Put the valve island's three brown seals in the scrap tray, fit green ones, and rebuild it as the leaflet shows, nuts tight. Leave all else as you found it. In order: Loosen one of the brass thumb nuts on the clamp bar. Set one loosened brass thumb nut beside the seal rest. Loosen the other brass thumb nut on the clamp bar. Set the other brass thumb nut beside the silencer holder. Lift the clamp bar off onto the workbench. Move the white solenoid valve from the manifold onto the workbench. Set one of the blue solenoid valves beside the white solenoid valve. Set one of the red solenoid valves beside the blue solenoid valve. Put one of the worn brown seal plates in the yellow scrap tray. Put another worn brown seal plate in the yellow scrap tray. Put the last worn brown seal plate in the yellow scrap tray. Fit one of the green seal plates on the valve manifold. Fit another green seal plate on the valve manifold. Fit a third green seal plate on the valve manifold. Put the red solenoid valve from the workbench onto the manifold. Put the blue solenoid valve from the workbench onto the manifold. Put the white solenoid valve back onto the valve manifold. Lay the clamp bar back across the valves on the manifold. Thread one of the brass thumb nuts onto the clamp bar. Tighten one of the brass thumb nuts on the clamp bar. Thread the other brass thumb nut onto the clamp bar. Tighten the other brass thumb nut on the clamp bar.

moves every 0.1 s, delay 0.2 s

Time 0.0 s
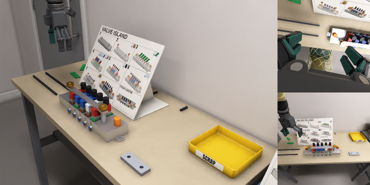C525 R422580529501600500552500414112e392451437

hold
R500496500
R500490500500500500460
R501486497500509500460
R503485492500522500460
R505491488500534500460
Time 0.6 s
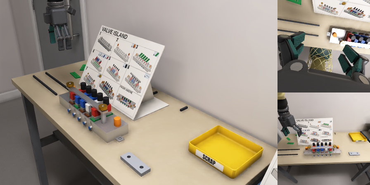C525 R423577529501600500547500412078e390449436

R506499486500545500473
R508506485500550500500e465496515
R508509484500551500500e467499517
R508509484500550500500e474501514
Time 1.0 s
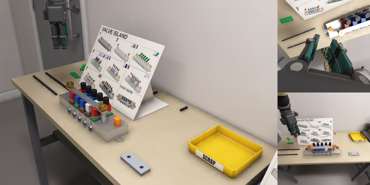C525 R425575523501600500486500401035e376446439

R508508484499548500500e484501509
R508507484499547500500e493500504
R507508485500546500500e499500500
R507508485500546500500e503500497
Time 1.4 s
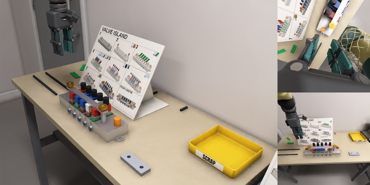C525 R429579516500600500423500437035e369446443

R507507485500546500500e504500497
R507508485500547500500e499500502
R506509486499546500500e498501504
R505510488499546500500e501502503
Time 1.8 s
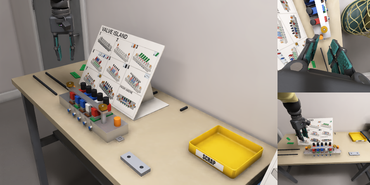C525 R432583509500600501400500502035e369446443

R505514490500534500500e507503502
R504518492500518500500e509504505
R502515496500506500500e507504506
R500509499e503503504
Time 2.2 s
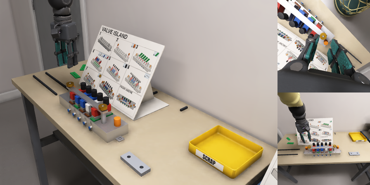C525 R434589505500600500413500550035e372447444

R499504500e501502502
R499501500500500500500e500501501
R500500500
hold
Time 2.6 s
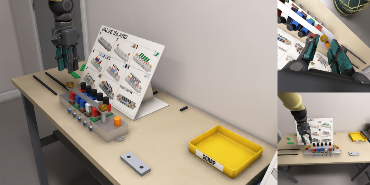C525 R434591504500600500414500550035e373448445

hold
R500505500e508501499
R500513499e513504501
R500525499e517509507
R500534500e522513511
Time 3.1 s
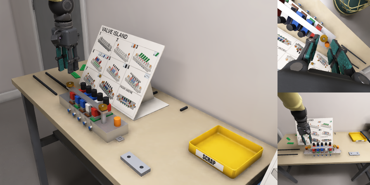C525 R434593504500600500414500551035e376449445

R499532501e520513512
R500523501e517509507
R500511500e511505501
Re504501499
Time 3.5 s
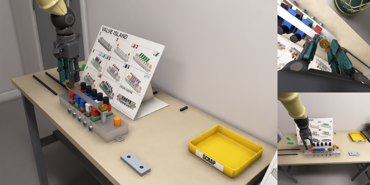C525 R434606504500600500414500550035e384454450

hold
R499499500500500500465
hold
hold
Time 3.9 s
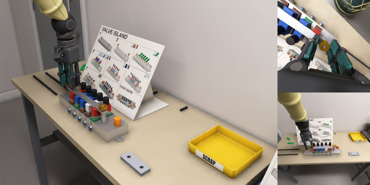C525 R434608504500600500414500550034e385454449

hold
hold
hold
R501500500500478500500e515500489
R501500500500455500500
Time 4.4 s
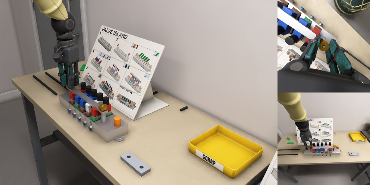C525 R434608504500600500414500550027e385454449

R501499500500447500500e536501473
R501499500501446500500
R501499500501445500500
R501499500501446500500e539508471
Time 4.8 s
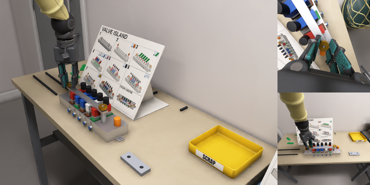C525 R434608504500600499401500490027e399455439

R501499500501446500500
R501499500501446501500
R501499500501447501500e541516471
R501499500501446500500
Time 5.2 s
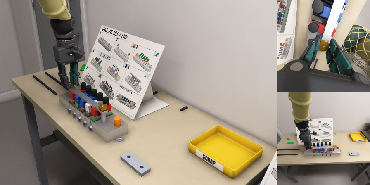C525 R434608504500600500440500420027e414459428

R501498500501446500500e540521471
R501498500501446500500
R502498500501446501500e537525473
R502498500501446501500e535527475
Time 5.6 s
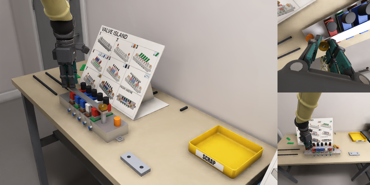C525 R434608504501600500516499401027e430467417

R502498500501447500500e532527477
R502498500501447500500
R502498500501446500500e526527481
R502498500501446500500
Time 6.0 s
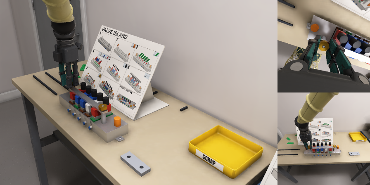C525 R434608504500600499583500444027e443479408

R502498500501446500500e522526483
R502497500501446500500
R502497500501446500500e519525486
R502497500501446500500
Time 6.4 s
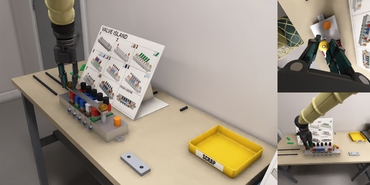C525 R434608504500600499598500521027e452489402

R502497500501446500500e515522489
R502497500500446500500
R503497500500446500500e512520491
R503497500500446500500
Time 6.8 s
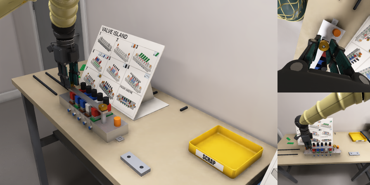C525 R434608504500600500551500586027e459499398

R503497500501447500500e510519492
R503497500501448500500
R503497500501449499500e507515494
R503497500501449499500e507516494
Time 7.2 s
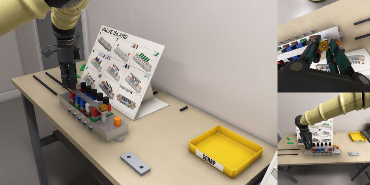C525 R434608504499600500473500596027e463507396

R503497499501449499500
R503497499501449499500e506514494
R503497499501449500500
R503497499500449500515e505514497
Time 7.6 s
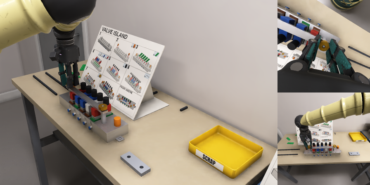C525 R433608504500600500414500551027e466514394

R503497499500462499508
R502498499500482500500
hold
R500500501
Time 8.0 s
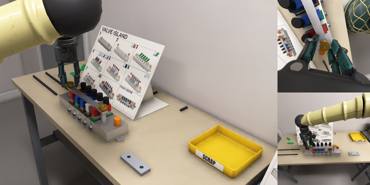C525 R435607504500600500401500490038e468518392

hold
hold
R500500501500522500500e498494501
R500500501500543500500e496489502
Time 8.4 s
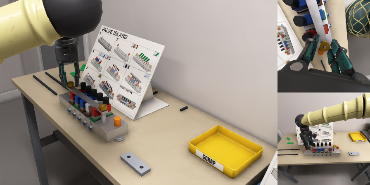C525 R434607504500600500401500489035e468518392

R500500501500551500500e495487503
R499500500500552500500e494486503
R500499500500553500500e494485503
R500499500499553500500
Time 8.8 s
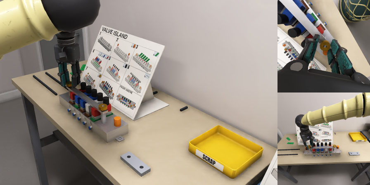C525 R434607504500600500412500547035e466513393

R500499501499552500500e492483505
R498500501500551500500
R499500500500552500500e492484504
R499499500500553500500
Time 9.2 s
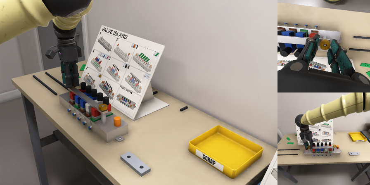C525 R434607504500600500471500596035e462506396

R499500500500554500500e490482506
R499500500500553500500
R500500500499553501500e488480507
R500499500499554500500e487480508
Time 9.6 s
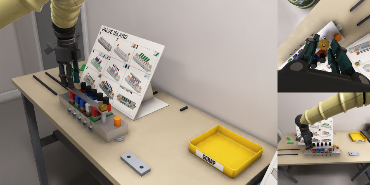C525 R434607504500600500549500587035e458497398

R499499501500554500500
R499499500500554500500e484477510
R500499500499554500500
R500500500499554500500e480476513
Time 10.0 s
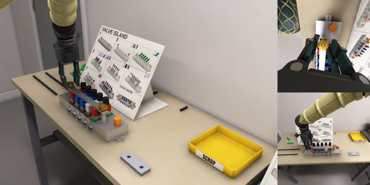C525 R434607504500600500597500525035e452488402

R499500501500553500500
R499500500500554500500e476475514
R499499500500554500500
R499500501500554500500e472475518
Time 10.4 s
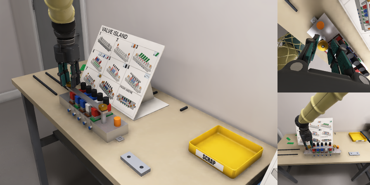C525 R434607504500600500585500447035e442477408

R500500501500554500500
R500500500500554501500
R499499500500553501500e467478522
R499499500499554500500e466480524
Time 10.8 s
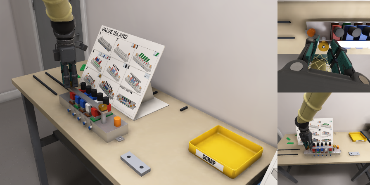C525 R434608504500600500519500402035e429466417

R500500500499553500500
R500500500499554500500e463484526
R500500500499554500500
R500500500500553500500e463489526
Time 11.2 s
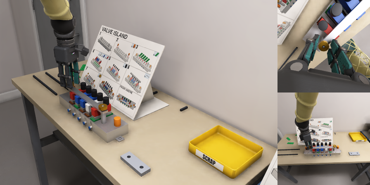C525 R434607504500600500442500419035e413458428

R499500500500553500500e465491525
R499500500499554500500
R500500500499554500500e464496527
R500500501499552500500
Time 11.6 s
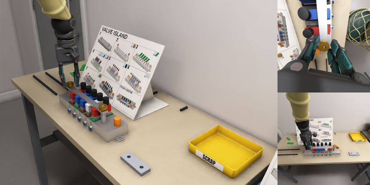C525 R434607504500600500401500487035e397454440

R500500500500539500500
R500499500500518499500
hold
R500500499500500500465
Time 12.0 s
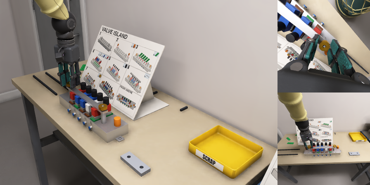C525 R434607504500600500413500550035e386454448

hold
hold
hold
hold
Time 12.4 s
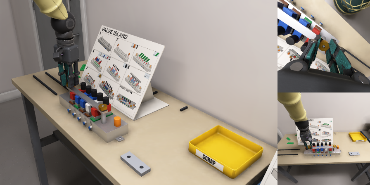C525 R434607504500600500414500551026e386454448

hold
R501500500500477500500e518500487
R501500500500454500500
R501500500501446500500e537502472
R501500500501445500500
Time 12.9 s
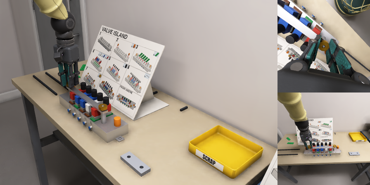C525 R434607504500600500405500530026e392454444

R501500500501446500500e541507470
R501499500501446500500
R501499500501446501500
R501499500501445501500e542515470
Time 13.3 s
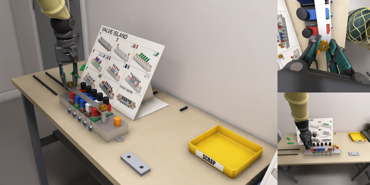C525 R434607504501600499413500452026e408457432

R501499500501446500500e542518470
R501499500501446500500
R501499500501446501500e539523472
R501499500501446501500e539525472
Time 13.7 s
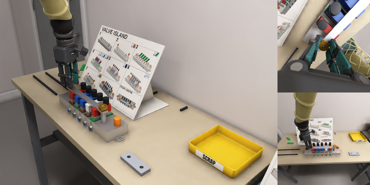C525 R434607504501600500476500403026e424463421

R502498500501446500500
R502498500501446500500e533527477
R502498500501446500500
R502498500501446500500e528528480
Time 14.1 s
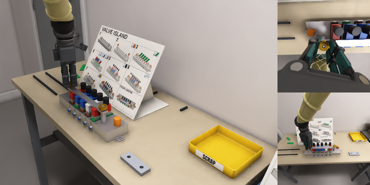C525 R434607504500600499554499416026e439474411

R502498500501446500500
R502498500501446500500e524527483
R502498500501446500500
R502498500501446500500e519525486
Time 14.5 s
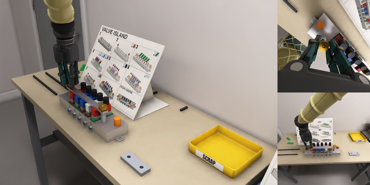C525 R434608504500600499598500481026e450485404

R502498500500446500500
R502498500500446500500e516523489
R503498500501446500500
R503498500501446500500e513521490
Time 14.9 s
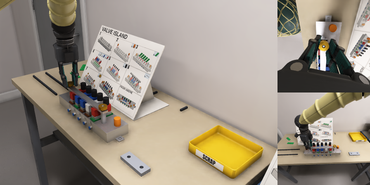C525 R434608504500600500581500559026e457496399

R503498500500446499500e512521492
R503498500500446499500
R503498500501447499500e509517493
R503498500501448499500
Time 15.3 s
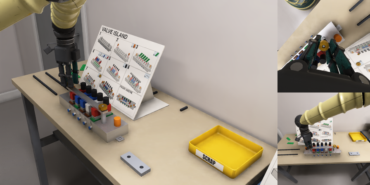C525 R433608504500600499513501599026e462505396

R503498500501449499500e507515494
R503498500501449499500
R503498500501448500500e507516494
R503498499501449500500
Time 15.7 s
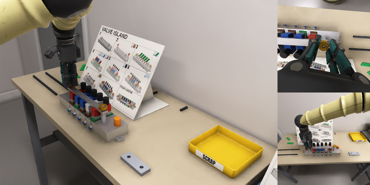C525 R433608504500600500439500579026e465511394

R503498499501448499500e505513495
R503498499500449499514e505513496
R503498500500462499509
R501498500500483500500
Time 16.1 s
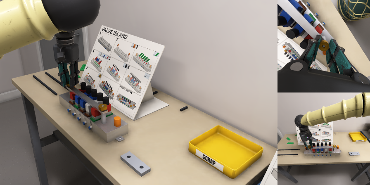C525 R433608504500600500401500513026e468518393

hold
hold
hold
hold
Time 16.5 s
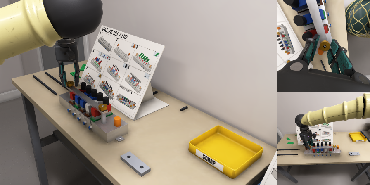C525 R434607504500600500401500489035e468518392

R500500500
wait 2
R500500500500521500500e499497500
R500500500500543500500
R500500500500551500500e495487503
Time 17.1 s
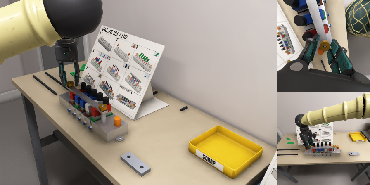C525 R434607504500600500400500493035e468518392

R499500500500551500500
R500500501500551500500e494486503
R500500500499552500500e494487504
R500499501500552500500
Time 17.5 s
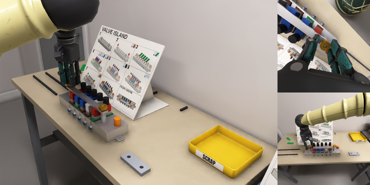C525 R434607504500600500423500563035e465512394

R499500500500551500500e493484504
R499499500500552500500
R500500500500552500500e492484505
R500499501500553500500
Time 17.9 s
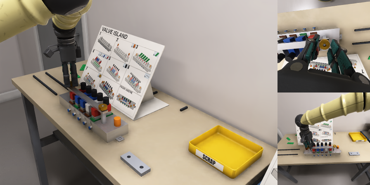C525 R434607504500600500490500600035e462505396

R499500500499554501500e490482505
R499499500500554501500
R499500500500554500500e487479507
R499499500499554500500
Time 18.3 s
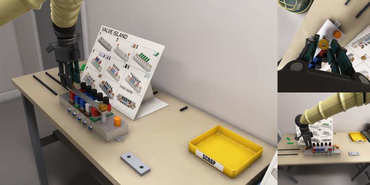C525 R434607504499600500565500576035e457496398

R500500501499554500500e484477510
R500500501500553500500
R499500500500554500500e482477510
R499499500500554500500
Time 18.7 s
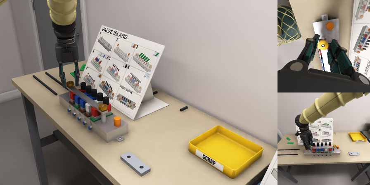C525 R434607504500600500600500505035e450486403

R500499500499554500500e477475514
R500499500499554501500
R499500500500554500500e473475517
R499500500500553500500
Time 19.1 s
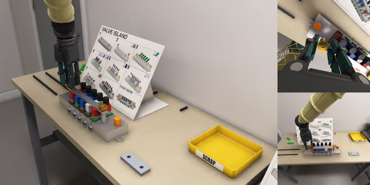C525 R434607504500600500572500430035e441476409

R499500500499553500500
R500500500499554500500e467477523
R500500500500554500500
R500500500500553500500e465481524
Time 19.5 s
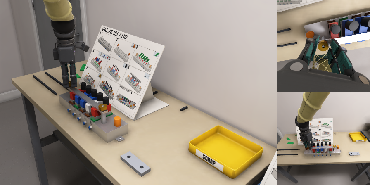C525 R434607504500600500499500400035e427465418

R500499500499554500500
R499499500499554500500e464486526
R500500500500553500500
R500501500500553500500
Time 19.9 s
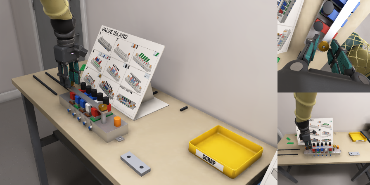C525 R434607504500600500426500433035e411457430

R500500500499553500500e463493527
R499500500499553500500
R500500500500553500500e465497525
R500500500500540500500
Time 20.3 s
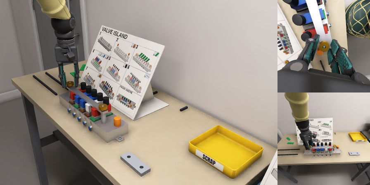C525 R434607504500600500400500507035e395454441

R500499500500517500500
hold
R500500499500500500465
hold
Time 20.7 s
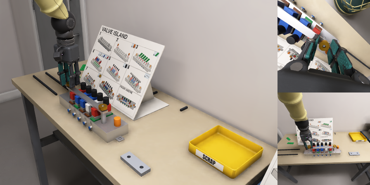C525 R434607504500600500414500551035e389454446

hold
R501500500
hold
hold
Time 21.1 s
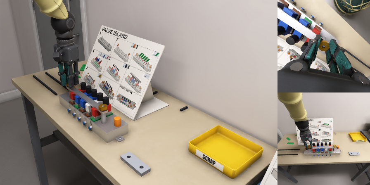C525 R434607504500600500414500551026e389454446

R501500500500477499500e516500489
R501500500500454499500
R501500500500446500500e537504473
R501500500501446500500
